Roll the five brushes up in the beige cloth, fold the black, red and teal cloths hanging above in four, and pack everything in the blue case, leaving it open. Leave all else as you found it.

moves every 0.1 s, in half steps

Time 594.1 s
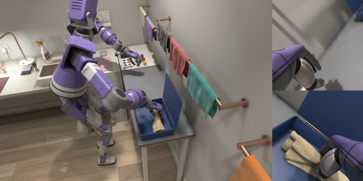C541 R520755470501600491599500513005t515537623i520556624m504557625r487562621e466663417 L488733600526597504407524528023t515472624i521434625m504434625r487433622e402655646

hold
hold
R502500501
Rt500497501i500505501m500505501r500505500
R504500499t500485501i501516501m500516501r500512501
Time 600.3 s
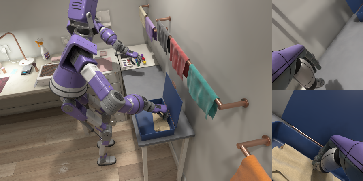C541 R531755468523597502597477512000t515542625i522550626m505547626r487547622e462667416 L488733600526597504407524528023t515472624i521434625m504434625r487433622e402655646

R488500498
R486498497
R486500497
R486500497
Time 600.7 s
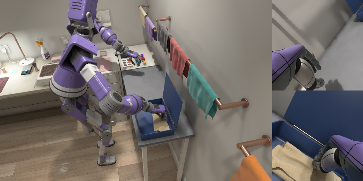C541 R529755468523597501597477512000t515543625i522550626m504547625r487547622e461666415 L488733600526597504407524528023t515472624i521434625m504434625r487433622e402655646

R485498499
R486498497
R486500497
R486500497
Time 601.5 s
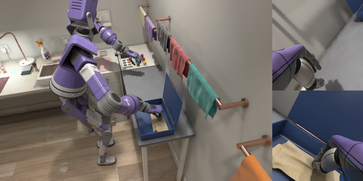C541 R524754467523597501597477512000t515543625i522550626m504547625r487547622e459665413 L488733600526597504407524528023t515472624i521434625m504434625r487433622e402655646

hold
hold
hold
hold
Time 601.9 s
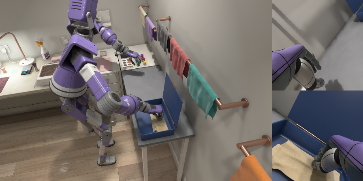C541 R524754467522597502597477512000t515543625i522550626m504547625r487547622e459665413 L488733600526597504407524528023t515472624i521434625m504434625r487433622e402655646

hold
hold
hold
hold
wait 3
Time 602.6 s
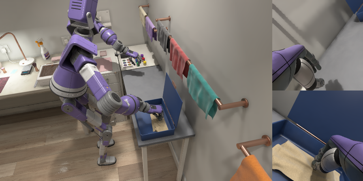C541 R524754467522597502597477512000t515543625i522550626m504547625r487547622e459665413 L488733600526597504407524528023t515472624i521434625m504434625r487433622e402655646

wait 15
R498496499
R498490499
R496482499
R495478496
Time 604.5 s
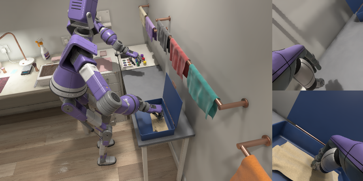C541 R523752467523597501597477512000t515543625i522550626m504547625r487547622e459664412 L488733600526597504407524528023t515472624i521434625m504434625r487433622e402655646

R491478488501498504500
R487480478499498508500
R484482469500496513500t500502499i499499499m500503499r500504500
R482482462499496515500t500500499i499500500m500503500
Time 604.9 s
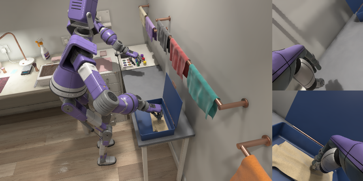C541 R521748463518598502597482514000t515542625i522551626m504548625r487548622e456659409 L488733600526597504407524528023t515472624i521434625m504434625r487433622e402655646

R482484462499496515500t500502499
R482486466499498515500t500505499i500497499m500499500
R486490474498498510500
R492494482500498506500t501504499
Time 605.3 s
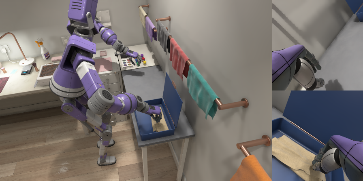C541 R517746456509600501598491515000t514542625i522552626m504550625r487551622e451653405 L488733600526597504407524528023t515472624i521434625m504434625r487433622e402655646

R495498490t501503499
R499498496499500502500
Rt500503499
hold
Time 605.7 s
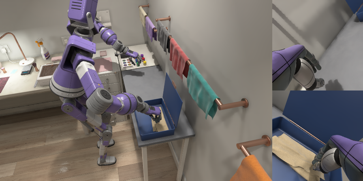C541 R516745455507600501598493516000t515542625i522552626m504550625r487551622e451652404 L488733600526597504407524528023t515472624i521434625m504434625r487433622e402655646

hold
hold
hold
hold
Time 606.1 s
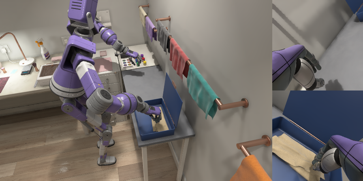C541 R516745455507600501598493516000t515542625i522552626m504550625r487551622e451652404 L488733600526597504407524528023t515472624i521434625m504434625r487433622e402655646

hold
hold
hold
hold
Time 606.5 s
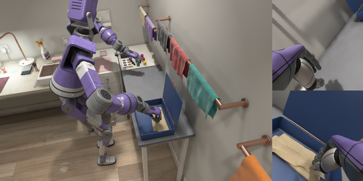C541 R516745455507600501598493516000t515542625i522552626m504550625r487551622e451652404 L488733600526597504407524528023t515472624i521434625m504434625r487433622e402655646

Rt501504499i499497499
hold
hold
Rt500503499
Ri500497499
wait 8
Rt501504499i499497499
hold
hold
R496502505t500503499i500497499
R491502512
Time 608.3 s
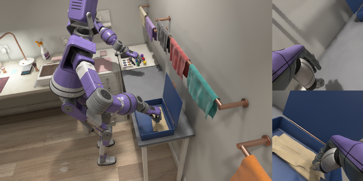C541 R516745455507600501598493516000t515543625i521552626m504550625r487551622e451652404 L488733600526597504407524528023t515472624i521434625m504434625r487433622e402655646

R486504522
R480504531
R478504537
R478504537
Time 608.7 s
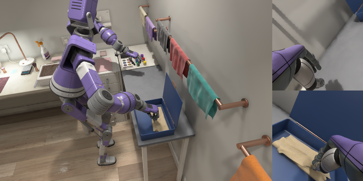C541 R512746460507600501598493516000t514542625i522552626m504550625r487551622e452654405 L488733600526597504407524528023t515472624i521434625m504434625r487433622e402655646

R484504528
R489502517
R495500509
hold
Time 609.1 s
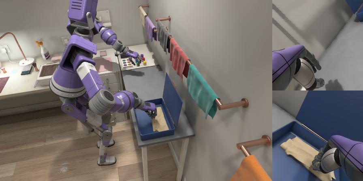C541 R510746465507600501598493516000t514542625i522552626m504550625r487551622e453656406 L488733600526597504407524528023t515472624i521434625m504434625r487433622e402655646

hold
R500502500
hold
Rt501504499i499497499
hold
Rt500503499i500497499
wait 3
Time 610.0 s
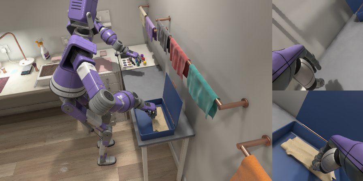C541 R510746465507600501598493516000t515543625i521552626m504550625r487551622e453656406 L488733600526597504407524528023t515472624i521434625m504434625r487433622e402655646

hold
hold
Rt501504499i499497499
hold
hold
hold
Rt500503499i500497499
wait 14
Rt501504499i499497499
hold
Rt500503499i500497499
hold
Rt500501499i500499499m500501500r500501500
R501500498501500498500t500495500i500505500m500507500r500507500
R503504497501500496500t501488500i500512500m500509499r501508499
R505506493500500494500t501486500i500513500m500514500r500512500
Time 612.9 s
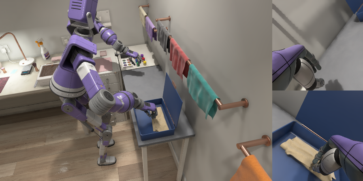C541 R510747464508600501598492516004t515537624i522557626m504556625r488557621e453656406 L488733600526597504407524528023t515472624i521434625m504434625r487433622e402655646

R507508492501500492500r500510500
R508508490501500492500
R508510490503500492500t500499500
R507508492503500491500
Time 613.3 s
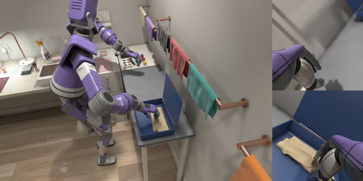C541 R512748463514599502598486516023t515528624i522566626m504566625r487567621e452657406 L488733600526597504407524528023t515472624i521434625m504434625r487433622e402655646

R507510492502500490500e501504503
R507510492501500492500
R507510492500500494500
R504514495501500496500
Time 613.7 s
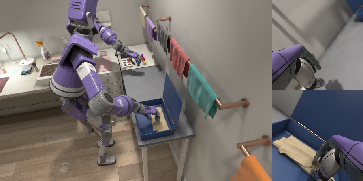C541 R513750461519598503597480516023t515528624i522566626m504566625r487567621e452658407 L488733600526597504407524528023t515472624i521434625m504434625r487433622e402655646

R503514497
R501516498
R503514499
R503514499
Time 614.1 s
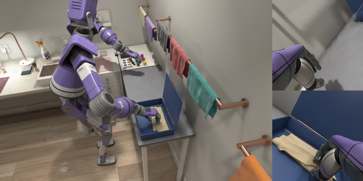C541 R514753461520598503597480516023t515528624i522566626m504566625r487567621e452660407 L488733600526597504407524528023t515472624i521434625m504434625r487433622e402655646

R501512498
R501508498
R500504500
hold
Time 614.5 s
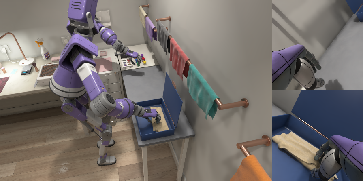C541 R514755460520598503597480516023t515528624i522566626m504566625r487567621e453661408 L488733600526597504407524528023t515472624i521434625m504434625r487433622e402655646

hold
hold
Rt500505500i499494500m500495500r500496500
R500502500
Rt500505500i500493500m500495500r500496500
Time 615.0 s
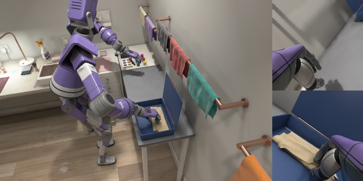C541 R514755460520598503597480516016t515532624i521562626m504562625r487564621e453661408 L488733600526597504407524528023t515472624i521434625m504434625r487433622e402655646

Rt500504500i500493500m500495500r500496500
Rt500504500i500493500m500495500r500496500
Rt500504500i500493499m500495500r500496500
Rt500504500i500493499m500494500r500496500
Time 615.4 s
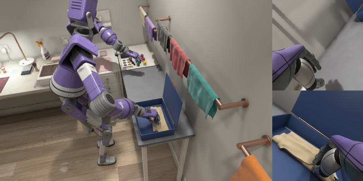C541 R514755460520598503597480516004t516536624i521553626m504556626r487559621e453661408 L488733600526597504407524528023t515472624i521434625m504434625r487433622e402655646

Rt499504500i500494499m500494500r500496500
Rt499505500i500495499m500494500r500496500
Rt500506500m500494500r500495500
Rt500507500r500495500
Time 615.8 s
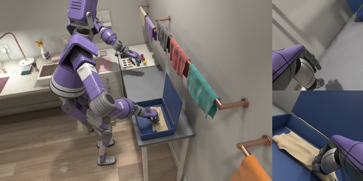C541 R514755460520598503597480516000t514538625i521550626m504550626r487554621e453661408 L488733600526597504407524528023t515472624i521434625m504434625r487433622e402655646

Rt501506499i499497499m500498499r500494500
Rt501510497i499494498m501496498r500495500
Rt501512495i499492497
R502502501
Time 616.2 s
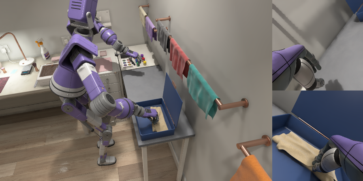C541 R514755460520598503597480516000t514539626i521550625m504549627r487547622e453661408 L488733600526597504407524528023t515472624i521434625m504434625r487433622e402655646

hold
R504502501
R506502502m500496498
R506500502t501512497
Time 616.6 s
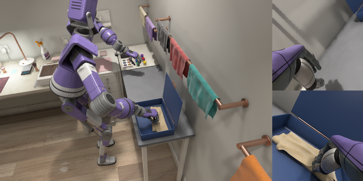C541 R515755460520598503597480516000t514539625i521549625m504549626r487547621e453662408 L488733600526597504407524528023t515472624i521434625m504434625r487433622e402655646

R506500500
R506500500
R506500500
R506500500
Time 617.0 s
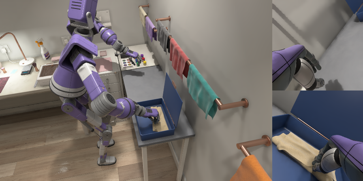C541 R516755461520598503597480516000t514539626i521550625m504549626r487547621e453662408 L488733600526597504407524528023t515472624i521434625m504434625r487433622e402655646

hold
R504502501
R502502501
hold
